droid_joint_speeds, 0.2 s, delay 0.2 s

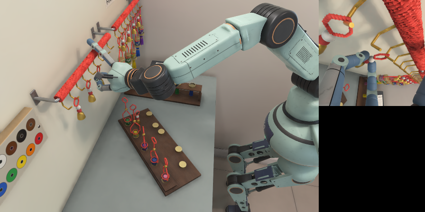R joints -34 36 68 90 -55 -12, 709 246 1116, 88 -36 -31, -21 -87 44, 77, tips 0 -14 147, 97 55 127, -12 7 147. Torso joints 210. Base. Camera 379 804 1564, 16 -70 -69, -97 -23 0

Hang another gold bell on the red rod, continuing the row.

[0.00, 0.00, -0.01, 0.00, 0.00, 0.00, 0.48, 0.000, -0.012, -0.001, 0.000, 0.000, 0.000, -0.015, 0.008, 0.004, 0.000, 0.000, 0.000, 0.00]
